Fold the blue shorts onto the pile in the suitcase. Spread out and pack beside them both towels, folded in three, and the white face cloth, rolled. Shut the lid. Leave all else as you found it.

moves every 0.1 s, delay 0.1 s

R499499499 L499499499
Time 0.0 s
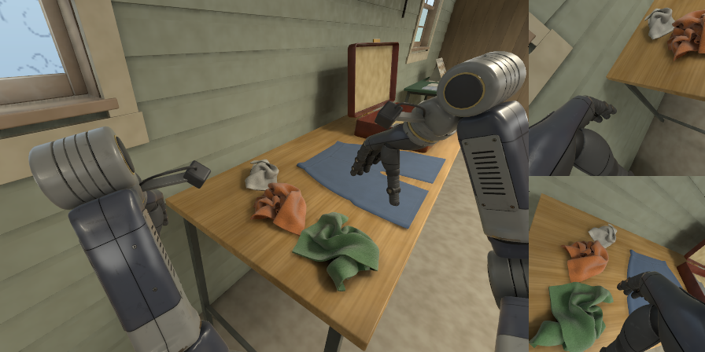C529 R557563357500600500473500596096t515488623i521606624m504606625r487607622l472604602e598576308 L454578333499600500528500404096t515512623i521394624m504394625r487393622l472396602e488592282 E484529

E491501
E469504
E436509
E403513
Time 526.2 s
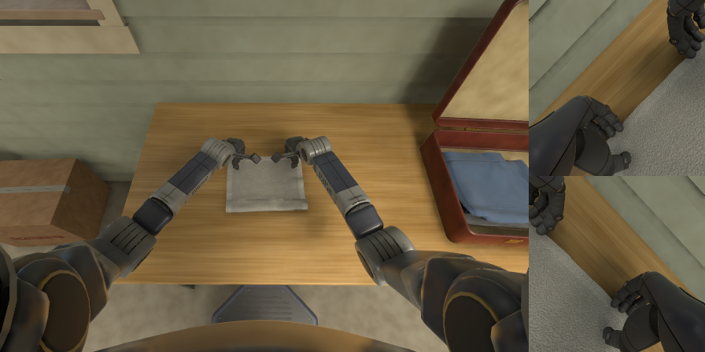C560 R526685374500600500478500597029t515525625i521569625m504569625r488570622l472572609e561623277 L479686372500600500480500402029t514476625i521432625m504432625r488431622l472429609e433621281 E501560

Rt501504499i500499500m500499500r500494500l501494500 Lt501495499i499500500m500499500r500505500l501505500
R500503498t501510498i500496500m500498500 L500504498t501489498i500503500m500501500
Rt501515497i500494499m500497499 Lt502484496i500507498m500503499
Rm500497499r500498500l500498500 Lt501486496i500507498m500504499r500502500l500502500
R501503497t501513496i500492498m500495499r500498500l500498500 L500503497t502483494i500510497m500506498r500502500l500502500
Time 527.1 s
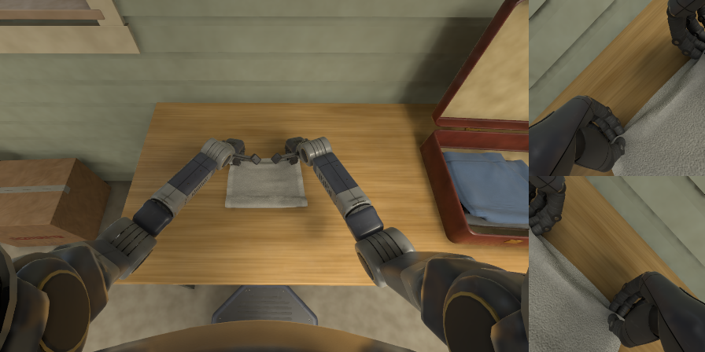C560 R526686373500600500478500597003t516543621i521560624m504561623r488561622l473563609e561624276 L479686372500600500480500402002t516456620i521440623m504439623r488438622l473436609e433621280 E501560

Rt500501500i500496500m500499501l500498500 Lt501494498i500507499r500503500
Rt500498501i500498500 L499504497t500497499i500505499m500501500r500503500l500502500
Rt499497501i500499500r500499500l500498500 Lt500500501i500504500m500500501l500502500
Rt499500500i500498499m500499500r500498500 L500505497r500502500l500502500
Lm500501501l500502500
R501504497t501507498i499495499m500497500 L499505496t501491497i500507498m500503500r500502500l500502500
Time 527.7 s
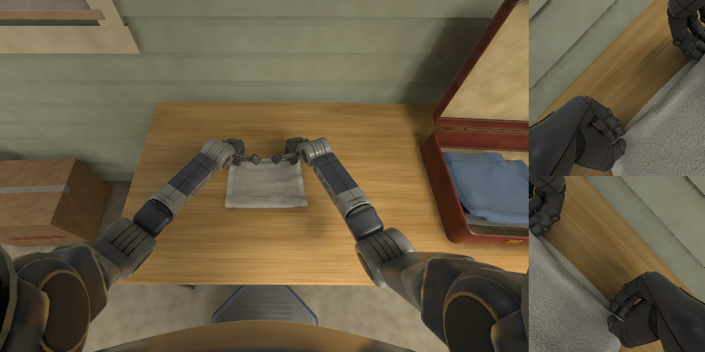C560 R526686373500600501478499597004t516541622i521560624m504560624r488558622l472560609e561624276 L479686372500600501480501402002t516458622i521441625m504441624r488443622l473440609e433621280 E501560

Rt502515494i499490497m500495499 L499504495t501488495i500509497m500503499
R501504496t502519491i499488496m500494498 Lt502482492i499513495m500505498l500501500
Rt502520491i500487496m500494498r500499500l500499500 L500505495t502481491i499514495m500505498r500501500l500501500
R501503496 Lt502481491
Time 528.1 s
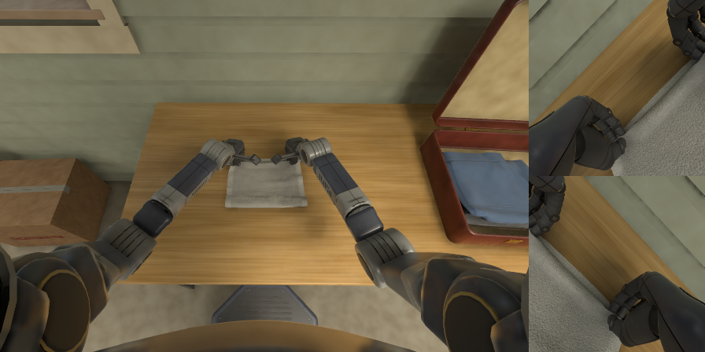C560 R526686373500600501477499597001t516543622i521559624m504559624r488557622l472559609e561624275 L479686372500600501480501402000t516456621i521441625m504443623r488444622l472442609e433621280 E501560

Rt502520490i499486495l500498500 L499504495t502481491i499515495m501505499r500501500l500501500
R501504497t502521490m501493498r500498500l500498500 Lr500501500l500501500
R501504497i499485495 Lt502480490i499516494r500502500l500502500
Lt502479490i499516494m500505498
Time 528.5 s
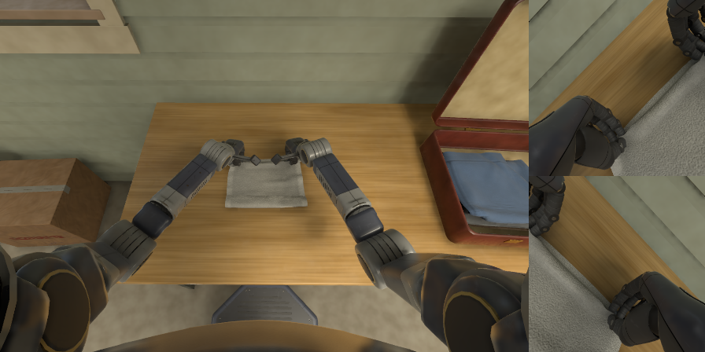C560 R526685373500600501478499597001t516543622i521559625m504558624r488555622l472557609e561624275 L479686371500600501480501402000t516456622i521441625m504444624r488445622l472443609e433622279 E501560

Rl500499500
R501504497t502522489i499484494m500493497r500499500 Lm500506498
Rl500499500
Li500517494r500501500l500501500
Rt502523489
hold
Lt502478489
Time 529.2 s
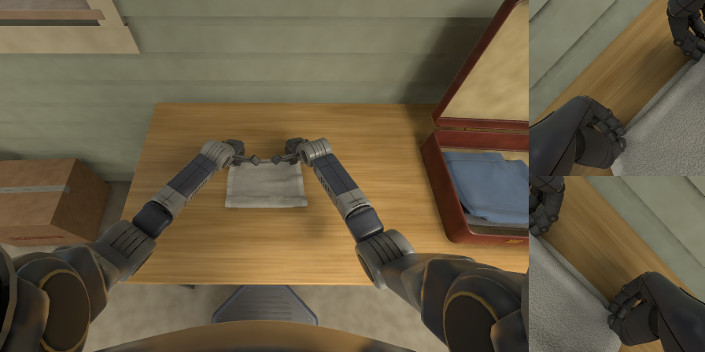C560 R526685373500600501478499597001t516543622i521559625m504557625r488553622l472555609e561624275 L479686371500600501480501402000t517456622i522441625m504445624r488448622l472446609e433622279 E501560

hold
R501502497 L501502497
R501498496 L501498497
R501494496499501500500 L500494497
R501490496 L500490497m500506497r500501500l500501500
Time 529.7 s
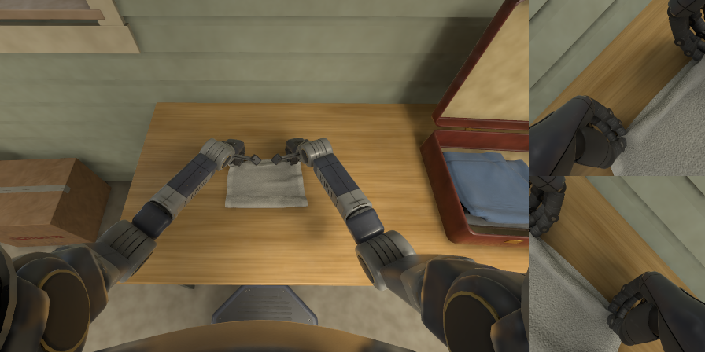C560 R527685372500600500478500597001t516543622i521559625m504557625r488553622l472555609e561624274 L479685370500600500480500402000t517456622i523442625m504445624r488448622l472446609e433622279 E501560

R501487495 L501486496500501500500i497517493
R501486495500501500500 L500485496
R500485495 L500485496
R501485494 L500485496m501505498
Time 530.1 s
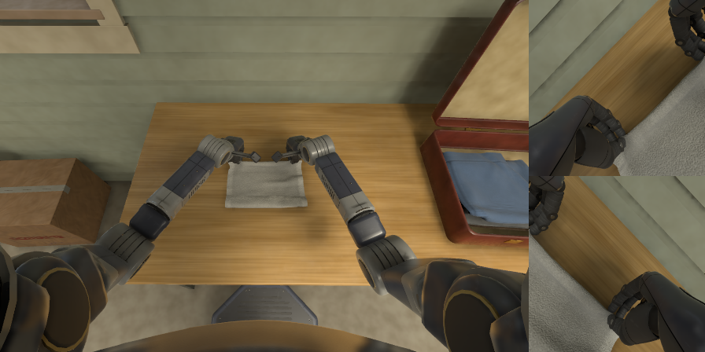C560 R527678370500600500479500598000t516543622i522559625m504557625r488553622l472555609e561625272 L479679369500600500479500402000t516456622i520442625m504446624r488449622l472447609e432622277 E501560

R501485493 L500485494500501500500
R501483491 L500484492
R501482489501501500500 L500482490501500500500
R500482488502501500500 L500481489502500500500
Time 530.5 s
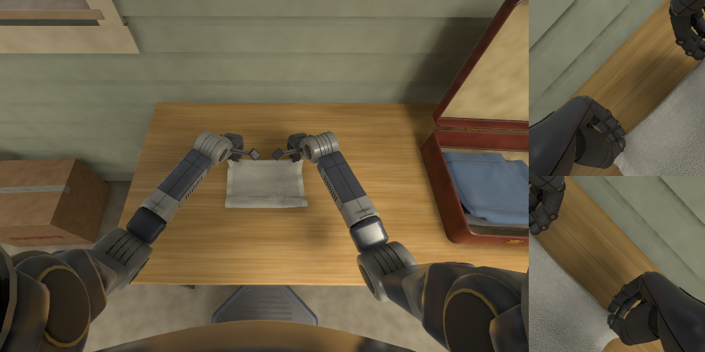C560 R527672367500600500480500598000t516543622i522559625m504557625r488553622l472555609e561626269 L480673367500600500479500402000t516456622i520442625m504446624r488449622l472447609e431623275 E501560

R500482487502500500500 L500482486502500500500
R501483485 L500483484
R501484484501500500500 L500484484501500500500
R501486484502500500500 L500486483502500500500e501505484
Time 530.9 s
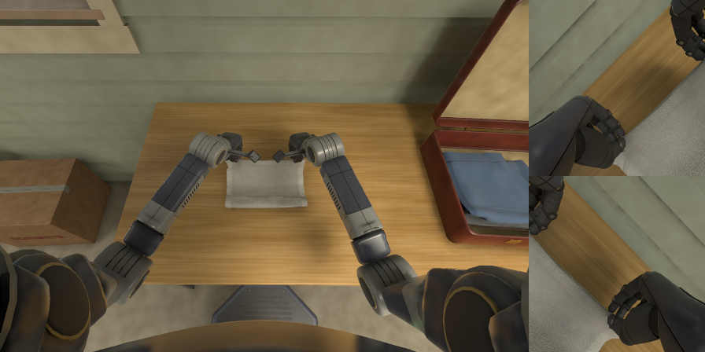C560 R527665361500600503480497598000t516543622i522559625m504557625r488553622l472555609e561628263 L480665361500600503479503402000t516456622i520442625m504446624r488449622l472447609e432625269 E501560

R501487482503499501500 L500488481503500500500
R501488480503499501500 L500489479503501499500
R501489478504500501500 L500489477503501499500
R501490477504499500500 L500490476504501500500
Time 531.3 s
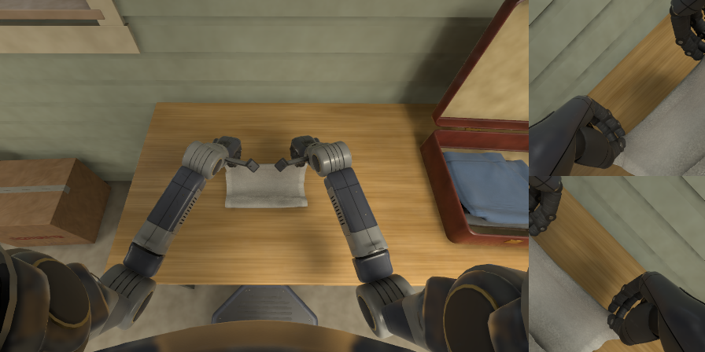C560 R527659354498600507480492598000t516543622i522559625m504557625r488553622l472555609e559630255 L480660353502600507478507403000t516456622i520442625m504446624r488449622l472447609e435628259 E501560

R501492476503499500500 L500492476504501500500
R501494476503499501500 L500494476504501499500
R501496477504499501500 L500496477504500499500
R501499477505500501500 L500499477504500499500
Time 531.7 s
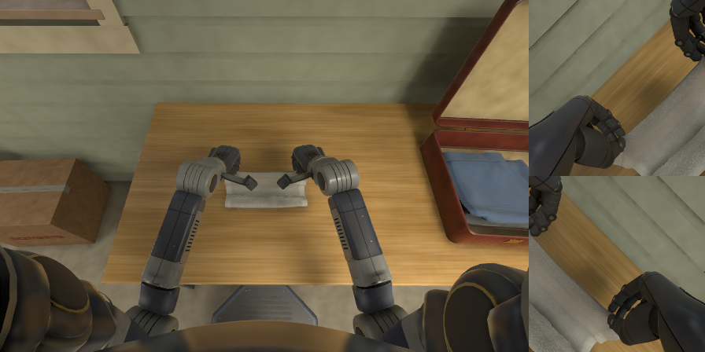C560 R527656344497599513478487597000t516543622i522559625m504557625r488553622l472555609e556631242 L480656343503599514477514404000t516456622i520442625m504446624r488449622l472447609e448630242 E501560

R501502477505500501500 L500502478504501499500
R500504478504499501500 L500504478504501499500
R500505479504499501500l500499500 L499505478504501500500
R501505480504499501500 L499506479505500500500
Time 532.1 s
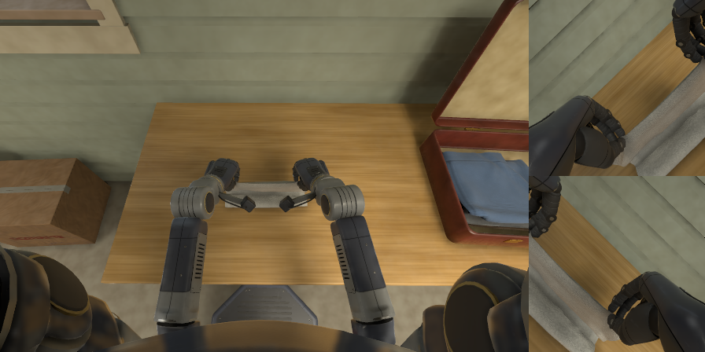C560 R527657335495598520478480595000t516543622i522559625m504557625r488553622l472555609e551628227 L480657335505598520477520405000t516456622i520442625m504446624r488449622l472447609e465626226 E501560

R500506481504499501500 L500506481504500499500e506487474
R500506483504499501500 L500506483504501499500e497490478
R500507485504500501500 L500506485504501499500e496491480
R500507486504500501500 L500507486504501499500
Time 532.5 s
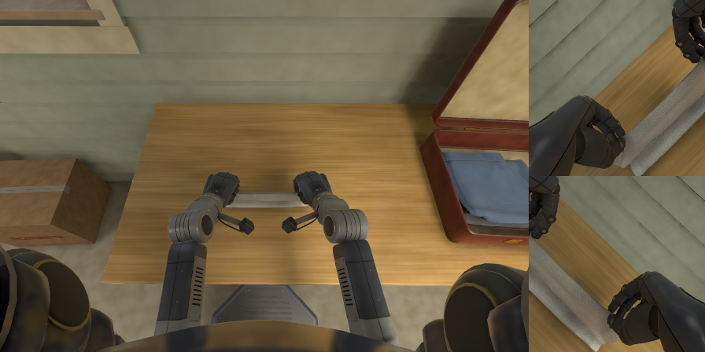C560 R528660327493596527477472593000t516543622i522560626m504558625r488553622l472554609e547623213 L480660326507596527476528407000t516456622i520441625m504446624r488449622l472447609e468619212 E501560

R501508487504499501500 L500508487504501499500
R501508489504499501500 L500508489503500499500
R501508490503499501500m500492497 L500508491503500499500
R501508492503499500500 L499508492503501499500
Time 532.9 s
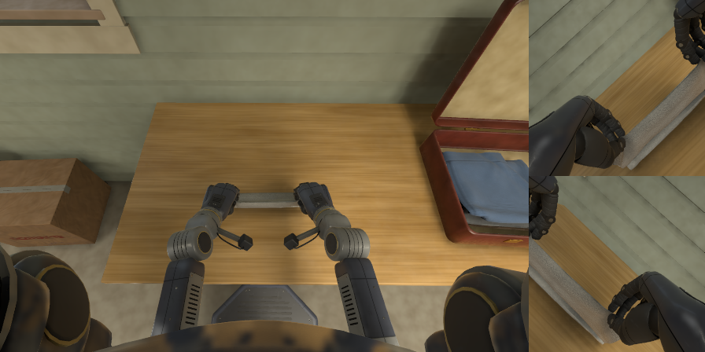C560 R528663323492594532477467592000t516543622i522560626m504558625r488553622l472554609e547620207 L480663322508595531476532409000t516456622i520441625m504446624r488449622l472447609e466616207 E501560

R501506494502500500500r500499500 L499506494
hold
hold
hold
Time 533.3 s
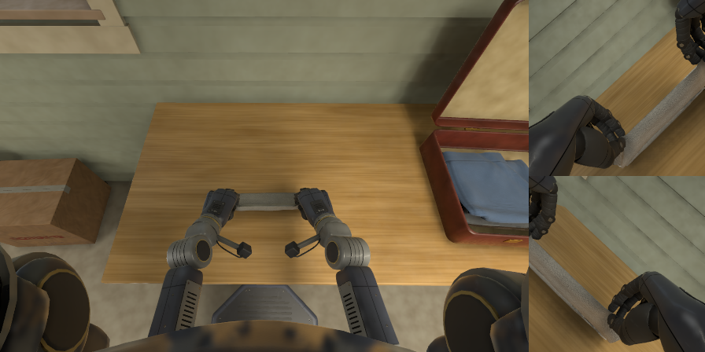C560 R528665321491594534476465591000t516543622i522560626m504557625r488552622l472554609e549618204 L480665321509594533475535409000t516455622i520441625m504446624r488449622l472447609e463615205 E501560

R500502497501499500500 L500502497501500500500
R500504494 L500504494502501500500
R500506492502499501500 L500506492502501500500
R500508491503499501500 L499508491503501499500
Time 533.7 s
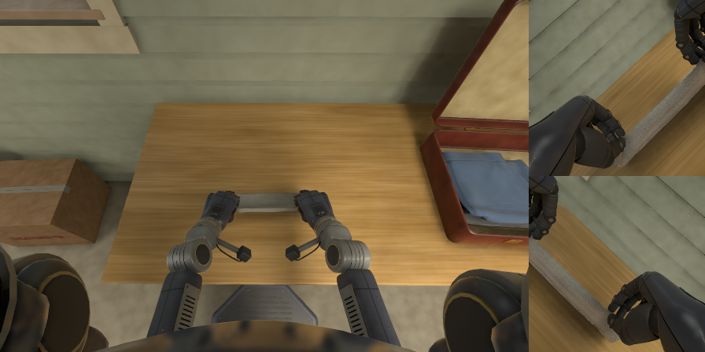C560 R528666320491593535476464590000t516543622i522560626m504557625r488552622l472554609e550618203 L480666319510593535474536410000t516455622i520441625m504446624r488449622l472447609e461615203 E501560

R501510490503499500500 L499510491503501499500
R500510490503499501500 L499511490503501499500
R500511490503498501500 L500511490503502499500
R501513489503498501500 L500512490503502499500
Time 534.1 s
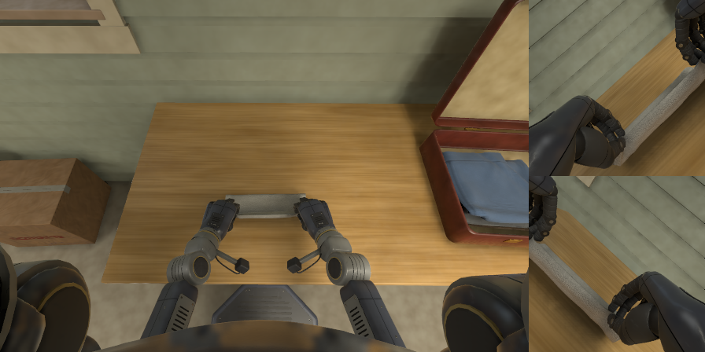C560 R528671315488591539474459587000t516543622i522560626m504557625r488552622l472554609e559615200 L480671315512591539473541413000t516455622i520441625m504446624r488449622l472447609e449614200 E501560

R501513490503498501500 L500513490503502499500
R501513490503498501500 L500513490503502499500
R501514491503498500500 L499513491503502500500
R500513493503499500500 L499513493503501500500
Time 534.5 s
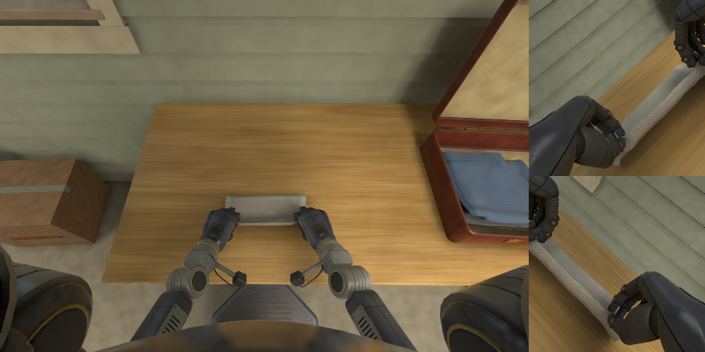C560 R528676311486589542472455585000t516544622i522560626m504557625r488552622l472554609e567614200 L480676311515589542471545415000t516455622i520441626m504446624r488449622l472447609e440613201 E501560

R500512494502499501500 L500513494502501499500
R501511495502499501500 L500511495502501499500
R500510496502499500500i498482493 L500509496502501499500
R500507498502499500500 L499507498
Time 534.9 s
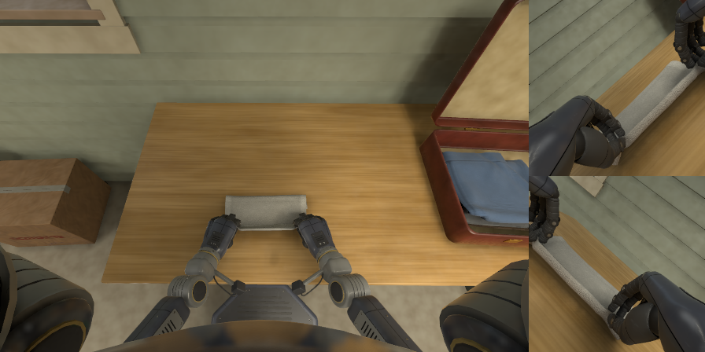C560 R528681309484588545471452583000t516544622i521560626m504557625r488552622l472554609e574614202 L480681309516588545470548418000t516455622i520441626m504446624r488449622l472447609e431614204 E501560

R500504499 L499504499
Ri500482493
hold
hold
R500499499499500500500t502520491i500483494 Lt502481491i500516494r500499500l500499500
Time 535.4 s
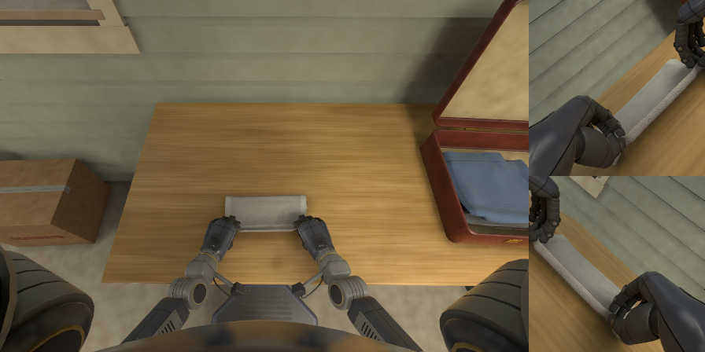C560 R528683309484587546470451582000t516544622i521560626m504557625r488552622l472554609e576614204 L480683308517587546470549418000t516455622i520441626m504446624r488449622l472447609e429614205 E501560

R500499499498500500500t501509496i500490496m500496498r500503500l500503500 L500500499499501501500t501492497i500510497m500501500r500496500l500496500
R500500499498500499500t499496501i500497499m500500499r500506500l500506500 L500499499498501501500t499505501i501502499m500496501r500493500l500494500
R500500498498500499500t498489502i499501499m500504500r500507500l500507500 L500499498497500501500t499511502i500498500m500494501r500493500l500492500
R501499498498500499500t498488502i499502499m500504500r500507500l500507500 Lt499513503i500497500m500493501r500493500l500493500
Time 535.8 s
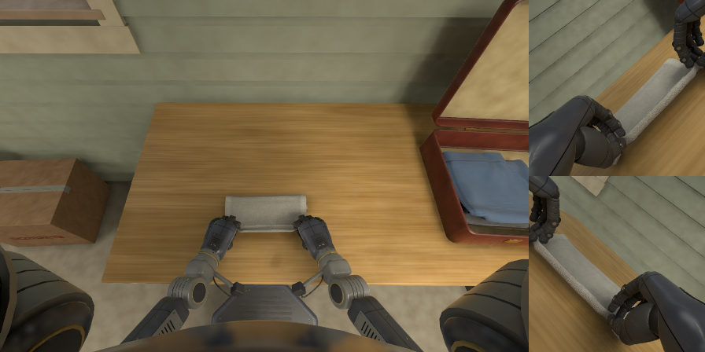C560 R528683308484588544470453583001t517542622i522560626m504558625r488555622l472557609e575614203 L480683308516588544469547417000t516457622i521441626m504445625r488445622l472443609e429614205 E501560

R501499498497500499500t499489502i499504500m500505501r500505500l500505500 L499499498498500501500t499511502i500496500l500495500
R500499497496500499500t500495500m500503500r500504500l500504500 L499499496496500501500t500505501i500497500m500497500r500496500l500496500
R500498495496500499500t500497500i500503501m500503500r500504500l500504500 L499499495495500501500t500502500i500497500m500498500r500497500l500497500
R500498494495500499500t500499500 L499499494495500502500m500497500r500497500l500497500
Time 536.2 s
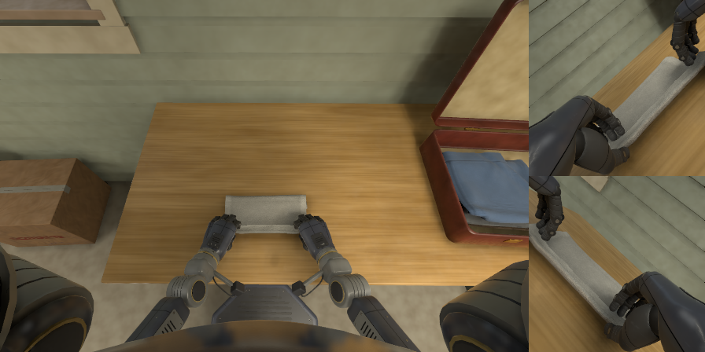C560 R528683307486590540470457585018t515530625i520562625m504563625r488562622l472565609e572614201 L479683307515590540469543415017t515470625i521438625m504438626r488438622l472436609e433613203 E501560

R501499493495500498500t500498500i501503500m500503500r500503500l500503500 L499499493495500502500t500502500i500498500m500497500r500497500l500497500
R502499492495500498500 L499498493495500502500t500503500i500498500m500497500r500497500
R501499492495500498500t500498500i500503500m500502500r500502500l500502500 L499498492495500502500i500497500l501498500
R501498492495500498500 L498498492495500502500m500498500r500498500l501498500
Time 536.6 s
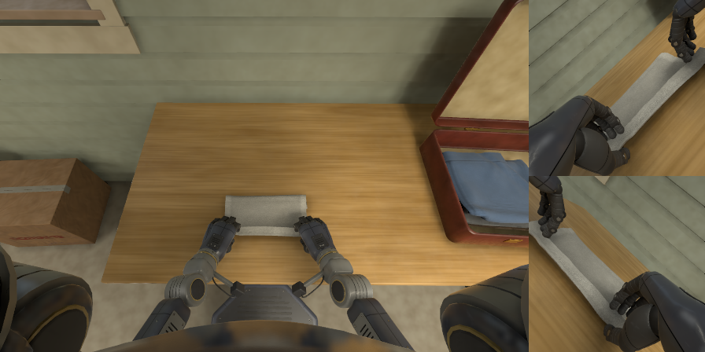C560 R529682304488593534469464588023t515528624i521566625m504566625r488566622l472568609e568612198 L479682304512594533468535412022t515472625i521435626m504434625r488434622l472432609e440612199 E501560

R502497492494500498500t500498500i500502500m500502500r500502500l501502500e485496492 L498498492495500501500t500502500i500498500m500498500r500498500l500498500
R502496492494500498500e484496493 L498497492494500502500l500498500e520495493
R502496493494500498500t500498500i500502500m500502500r500502500l500502500e484497494 L498496493494500502500t500502500i500498500m500498500r500498500l500498500e523494494
R502496495494500498500e485498496 L498496495494500502500e521496496
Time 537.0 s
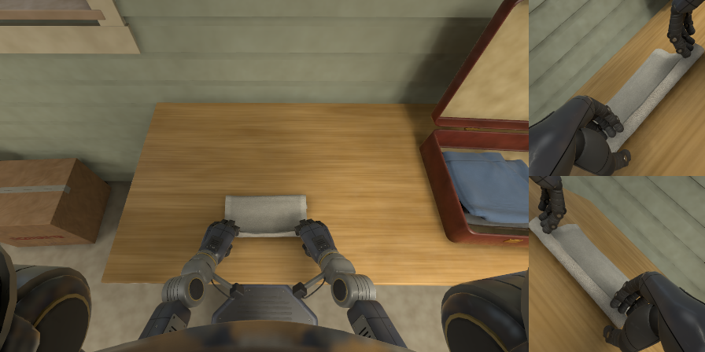C560 R530681301491596526468473591027t515526624i521568625m504568625r488568622l473570609e562611195 L478681300509596526467527410027t515474625i521432626m504432626r487432622l472430609e447609195 E501560

R502495497495500498500t500496500i500503500m500503500r500504500l500504500e486499498 L498495496494500502500t500503500i500497500m500498500r500497500l500497500e519497498
R502493499495500499500r500503500l500503500e487500499 L497493499495500502500t500503500i500497500m500497500r500497500l500497500e518498499
R502491500495500499500t500496500i500503500m500503500r500503500l500503500 L497491500496500501500t500503500e517498501
R503488501496501498500t500497500i500503500m500504500r500503500l500503500 L496489501496499501500t500504500i500497500m500496500r500497500l500496500e517498501
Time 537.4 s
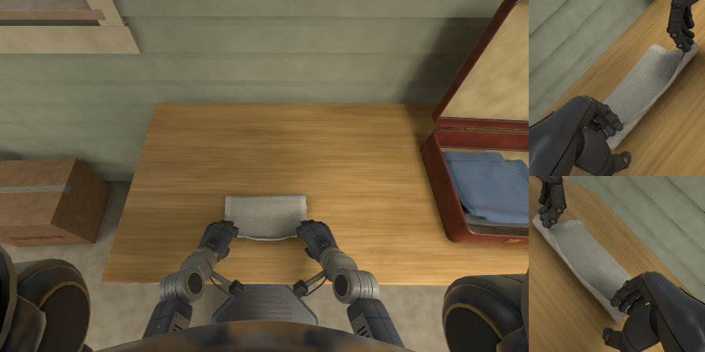C560 R531679299494598518467481593033t515523624i521571625m504571625r488572622l472574609e555610194 L477679298506598517466518408032t515477625i521429626m504429626r487429622l473427609e456608194 E501560

R504487501496501498500t500497500i500504500r500503500l500503500 L496487501496499502500l500497500
R504487501495500499500t500496500i500504500m500504500r500504500l500504500 L496486501495500502500t500505500i500495500m500496500r500495500l500495500
R503487502495500499500i500503500 L497487501495499501500t500503500i500497500m500498500r500498500l500498500
R504488503497501499500t501495500i500504500m500504500r500504500l500504500 L497488503497499501500t500505500i500495500m500495500r500495500l500496500
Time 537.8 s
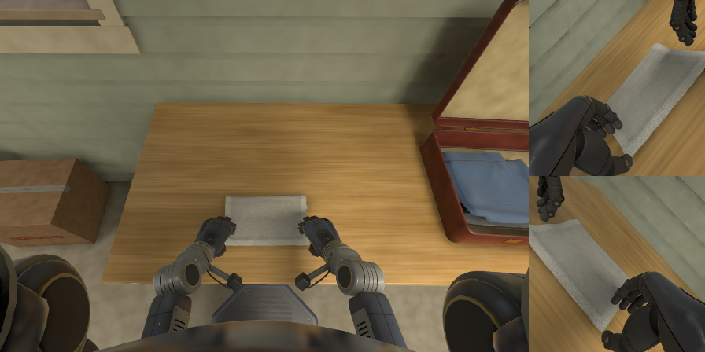C560 R533673299496599510468489594043t514518624i521576626m504576625r488576622l472578609e550611195 L475673299503599510467511406042t515482625i521424626m504425626r487424622l472422609e464607196 E501560

R504489505498501499500 L496490505498499501500t500503500i500498500m500497500r500498500l500498500
R504490508498502499500t500495500i500505500m500505500r500505500l500504500 L495490508498499500500t500505500i500495500m500495500r500495500l500495500
R503491511498502499500t500497500i500503500r500503500l500503500 L495491510497499500500t500503500i500498500m500498500r500497500l500497500
R503491514498501499500t500495500i500505500m500505500r500505500l501503500 L496491514498499501500t501505500i500495500m500495500r500494500l500495500
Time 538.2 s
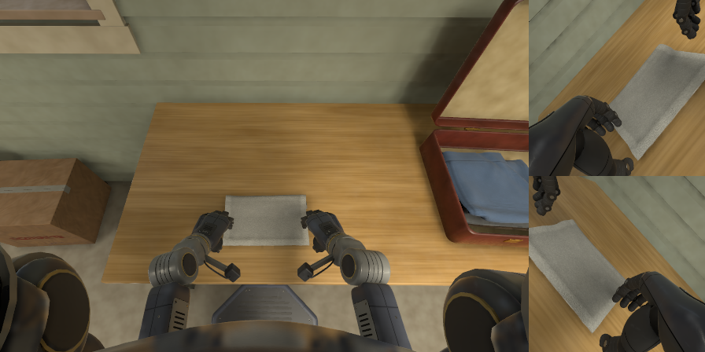C560 R534669301498600507469493595051t515514624i521580626m504580625r488580622l472582609e548612197 L473669301502600507468507405050t514485625i521421626m504421626r487421622l472418609e466609198 E501560

R504492516497501499500t500497500i500503500r500503500l500503500 L496492516498499501500i500497500m500497500r500497500l500497500
R505493518t500495500i500505500m501505500r500505500l501503501 L496493518498499501500t500505500i500494500m500495500r500495500l500495500
R504493517498501500500 L496493518498499501500
R502496510m500502500l500502500 L497496510
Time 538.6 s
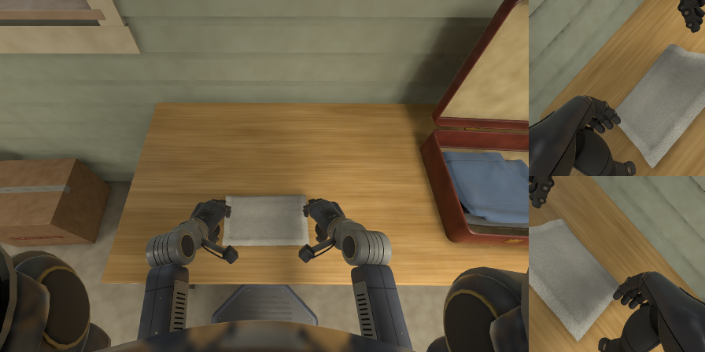C560 R537665308499600503471497596062t515508624i521586626m504586625r488586622l473587610e548620207 L471665308500600503470503405061t515491625i521415626m504415626r487414622l472411609e466616207 E501560

hold
R500499499 L500499499
R500499499
R499500501t500499500m500501500r500501500l500501500 L501500501t500501500m500499500r500499500
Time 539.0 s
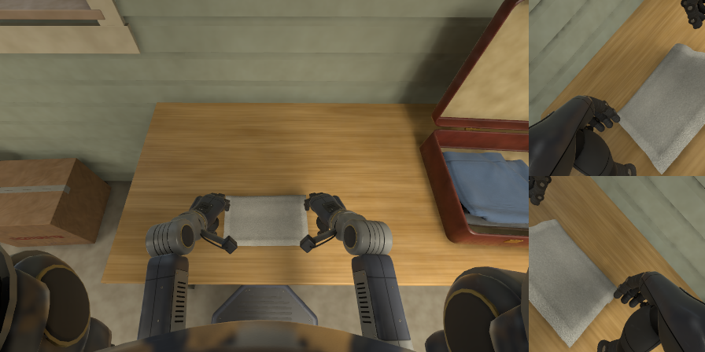C560 R537664310499600502472498596065t515507624i521587626m504587625r488587622l472589609e548621208 L471664310500600502470502405064t515493625i521413626m504414626r487413622l472411609e466617208 E501560

R497500506 L503500506
R494500511t500498500i500501500r500502500l500502499 L506501511t500502500i500499500m500498500r500498500l500499500
R492502515499500500500m500501500r500501500 L508502515499500500500
R491503517t500498500i500502500m500502500r500502500l500503499 L508502518t500503500i500498500m500498500r500498500l500498499
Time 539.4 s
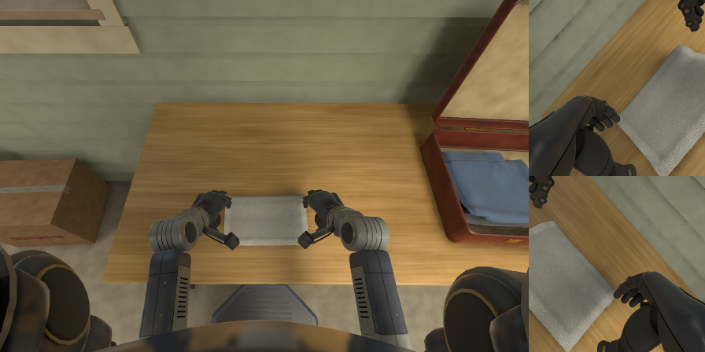C560 R536664313499600502472498596066t515506624i521587626m504588625r488588622l473589609e549622211 L472665312500600503470503405066t515494625i521413626m504413626r487412622l472410609e465619211 E501560

R490504518i500502500 L509503519e495512521
R489505519500500499500t500498500i500503500m500503500r500502500l499505498 L510505519499499500500t500503500i500497500m500497500r500498500l500496499e494511521
R490507519499500499500t500498500 L510508519
R490508517t500497500i500503500m500503500r500503500l500503499 L510509518t500502500i500497500m500497500r500497500l500495498
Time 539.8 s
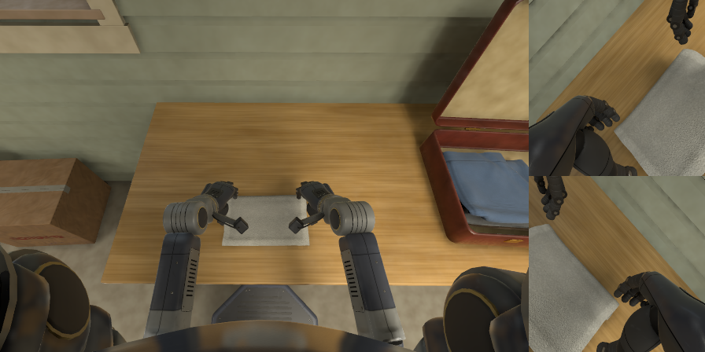C560 R531666321500600501471499596071t515504624i521590626m504590625r487590622l473591609e551626220 L476666321500600501471501404071t515496625i521411626m504410626r487410622l473411609e462624220 E501560

R491510515 L508510516500500500500
R492511513500500500500t500498500i500502500m500502500r500502500l500504498 L507511513499500500500t500502500i500498500m500498500r500498500l500496499
R494512510499500500500 L506512510
R496513507t500499500 L504512508l499497499
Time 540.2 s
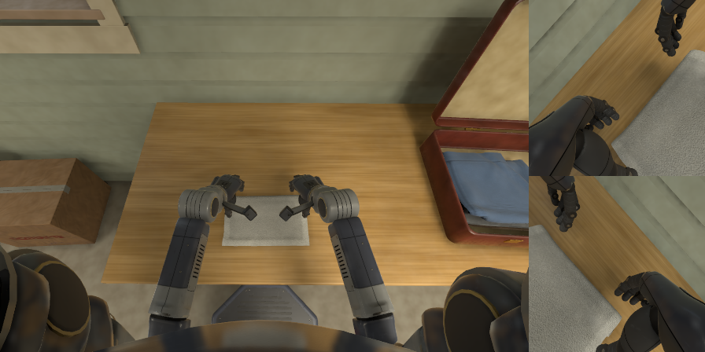C560 R528671328500600500471500596076t515501624i521592626m504593625r487593622l473593608e553629228 L480671328499600499471499404076t515499625i521408626m504408626r487407622l473408608e457628228 E501560

R497515505l499503499 L503514505
R498516503 L503516503
R498516502 L502517502
R499516501 L501516502
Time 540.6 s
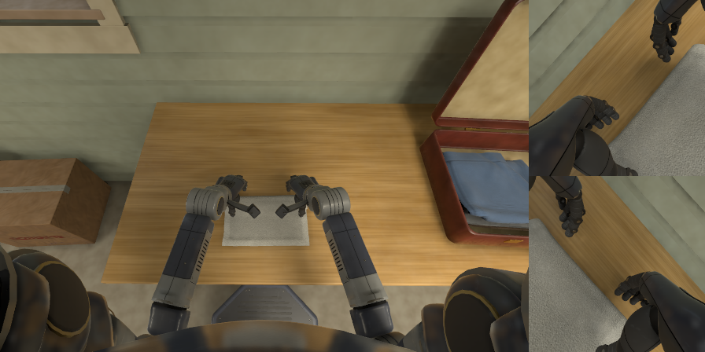C560 R526678331500600499471501596078t515500624i521593626m504593625r487593622l473594608e554629231 L482678331499600499471499404078t515500625i521407626m504407626r487407622l472405607e455629231 E501560

R499515501 L500515501500500500500
R500512500 L500512500
R500507499 L500507499
hold
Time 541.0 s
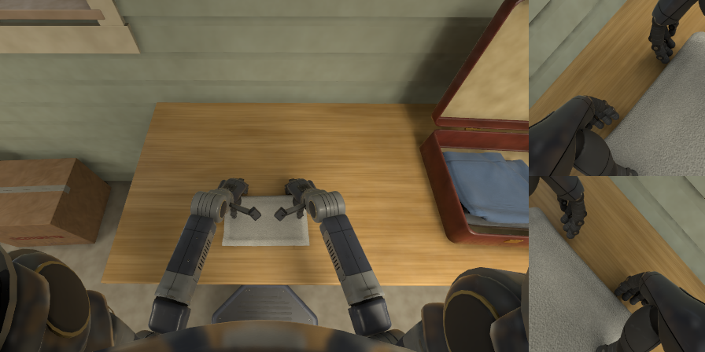C560 R526684331500600499471501596078t515500624i521593626m504593625r487593622l472595607e554630232 L482685332499600499471499404078t515500625i521407626m504407626r487407622l472405607e454629233 E501560

hold
hold
Rt500504500i500497500m500496500r500497500l500497501 Lt500498500i500503500m500504500r500503500l500503501
Rt500507501m500498500r500495500l500495502
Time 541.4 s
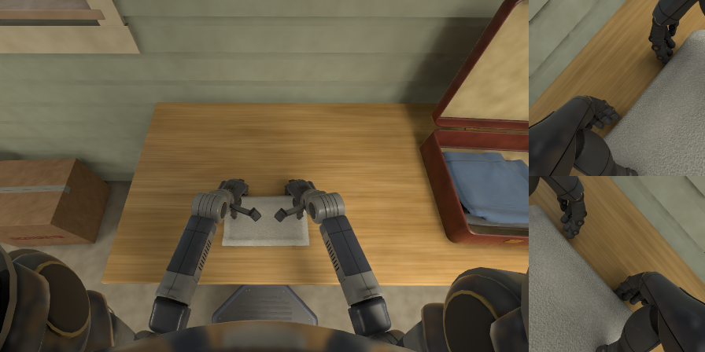C560 R526685331500600499471501596078t515501624i521593626m504593625r487593622l472595607e554630232 L482685332499600499471499404077t515499625i521407626m504407626r487407622l472405607e454629233 E501560

Rt501519500i499491501m500495500r500495500 Lt500497500i500503500
Rt502529497i499486500m500492499r500496500l500496501
Rt501523497r500496500l500496500 Lt500496500i500502500m500502500r500506500l500505501
Rt500512498i500490499m500491500r500490500l500491500 Lt500499500i500501500m501500500r500501500l500501500
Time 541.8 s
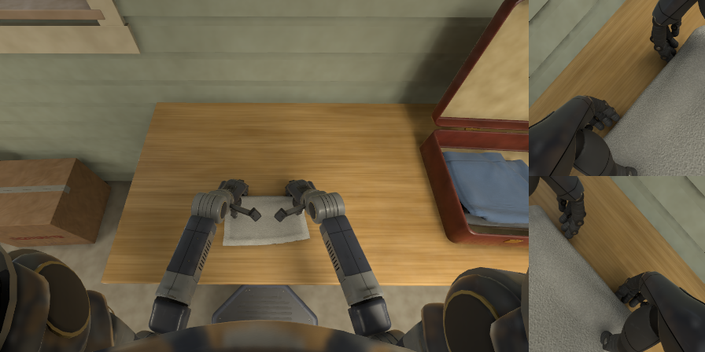C560 R526685331500600499471501596044t516524624i520580626m504585625r487587622l472588609e554630232 L482685332499600499471499404071t515497625i521410626m504411626r487410622l472409608e454629233 E501560

Ri500492499m500490500r500486500l500487500 Lt500496500i500502500m500502500r500505500l500504501
Rt500498500i500495499m500491500r500487500l500488500 Lt501487500i500507500m500504499l500503500
Rt500497501 Lt500499500i500501500m500501500r500502500l500501500
Rt500493501i500503500m500501500r500500499l500501500 Lt501489499i500506499m500505499r500504500l500503500
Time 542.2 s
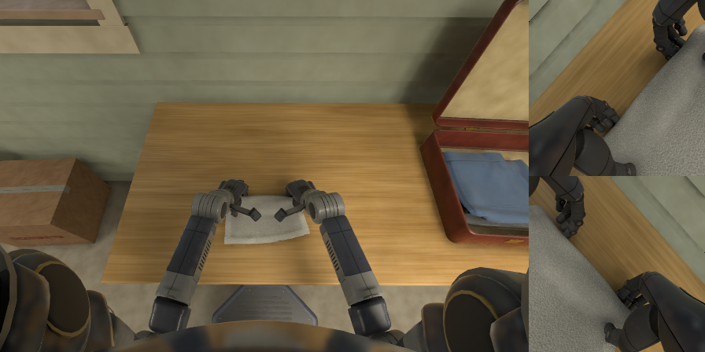C560 R526685331500600499471501596029t516529623i520572625m504574625r487572622l472574609e554630232 L482685332499600499471499404059t515489625i521415626m504414625r487415622l472414609e454629233 E501560

Rt499486502i500509501m500507501r500509500l500507501 Lt501479497i499513499m500509499r500506500l500505500
Rt499483501i501512501m500510501r500512500l501511500 Lt501481497i500511499
Rt500485500m500508500r500511500 Lt500489498i500509499m500508500r500509500l500509500
Rt500489500i500505500l500505499 Lt500499500i500505500m500507500r500510500l500510500
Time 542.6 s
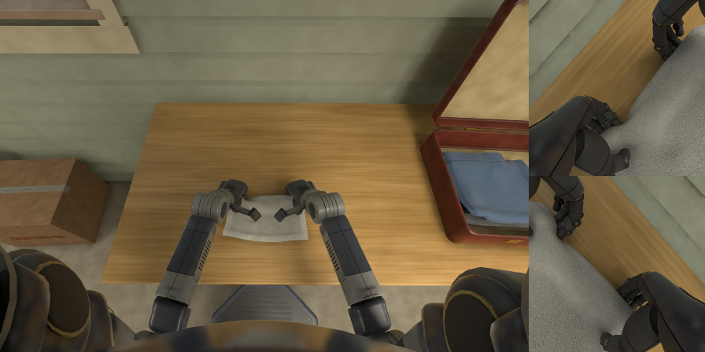C560 R526685331500600499471501596053t515514624i521582626m504582626r487581622l473582610e554630232 L482685332499600499471499404032t516472623i521426625m504422624r487421622l472419609e454629233 E501560

Rt500493500l500504500 Lt500503501i500503500r500509500l500509500
Rt500498500 Lt500504501m500504500r500506500l500506500
Rt500506500i500497500m500496500r500496500l500497500 Lm500502501r500504500
Ri500496500 Lt499504501i500498501m500499501r500499500l500499500
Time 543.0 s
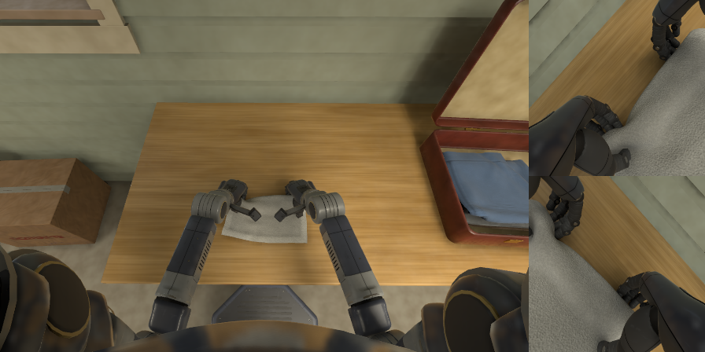C560 R526685331500600499471501596063t515506624i521585626m504584625r487585621l473587609e554630232 L482685332499600499471499404030t516474623i521429625m504429624r487432622l472430609e454629233 E501560

Rt500506500i500496500r500496500 Lt499508501i500494501m500494501r500492500l500492500
Rt501511500i500495500m500497500r500495500l500496500 Lt499511501i500491501m500491501r500490500l501490500
Rt501521497i500490499m500494499r500495500l500495500 Lt500510500i500493500m500492500r500490499l501492500
Rt501522496i500489498m500493499r500494500l500494500 Lt500508500l500494500
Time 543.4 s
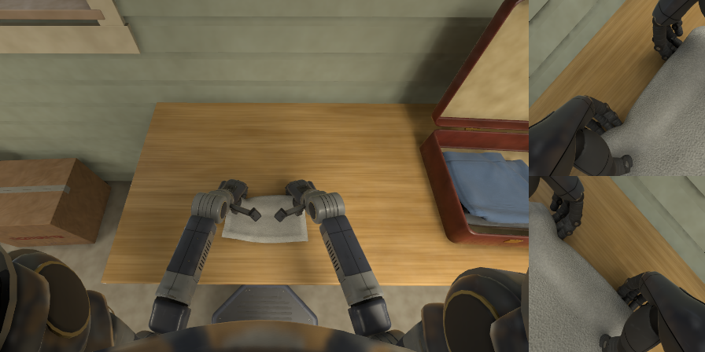C560 R526685331500600499471501596047t516517624i521579626m504579625r487579622l473581609e554630232 L482685332499600499471499404046t515483624i521422626m504422626r487424622l473422609e454629233 E501560

Rt500512498i500492499m500493500r500493500l500493500
Rt500502500m500495500r500492500l500492500 Lt500501500r500499500
Rt500497501r500494500 Lt500494500i500504500m500504500r500504500l500504500
Rt500494501i500501500m501500500r500499500l500499500 Lt501491500m500502500r500506500l500506500
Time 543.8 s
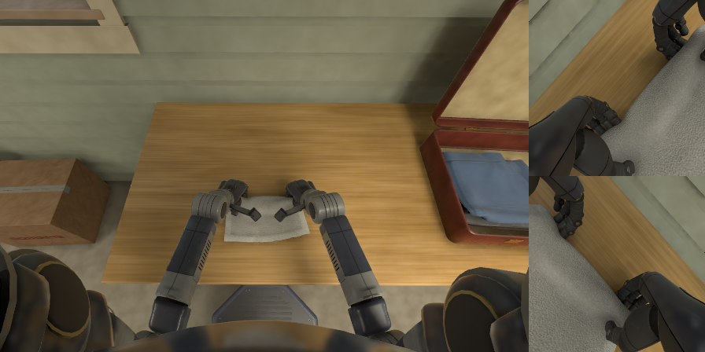C560 R526685331500600499471501596023t516532622i521569624m504571624r487570622l472572609e554630232 L482685332499600499471499404053t515488624i521420626m504419625r487420621l472417609e454629233 E501560

Rt499490502i500504501m500503501r500504500l500505500 Lt501481497i500509499m500504499
Rt499488502i500506501m500505501r500507500l500507500 Lt502471493i500515497m500508498r500504500l500504500
Rl500506500 Lt502479495i500512498r500505500l500505500
Rt500494501 Lt500493499i500506499m500506500r500506500l500506500
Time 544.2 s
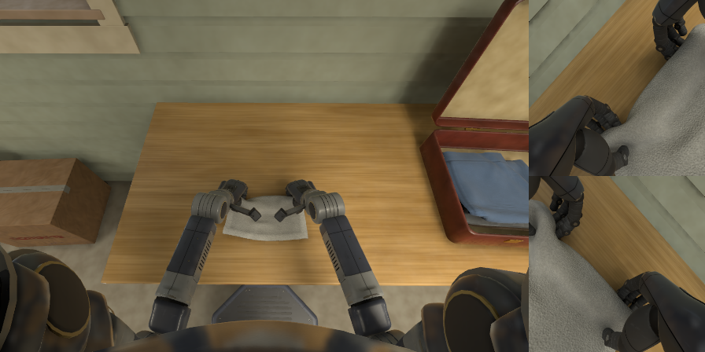C560 R526685331500600499471501596038t515521624i521574625m504575625r487574622l472576609e554630232 L482685332499600499471499404019t516464620i521433624m504427624r487426621l472424609e454629233 E501560

Rt500496500 Lt499504503i500501501m500504501r500507500l500507500
Rt500497500 Lt499506503i500500501r500506500l500506500
Rt500503500i500496500m500496500r500496500l500497500 Lt499505502
Rt501512498i500495499m500497499r500494500l500494500 Lt500505501i500499500m500499500r500500501l501500500
